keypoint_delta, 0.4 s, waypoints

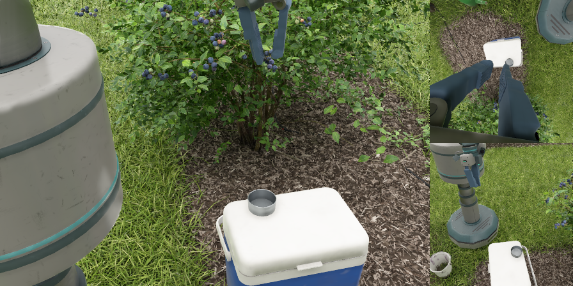R 77 283 738, 22 97 11, -95 19 25, 18. Camera 1188, -2 54 84, 100 3 0

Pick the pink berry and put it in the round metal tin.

R426549580541470541545489515
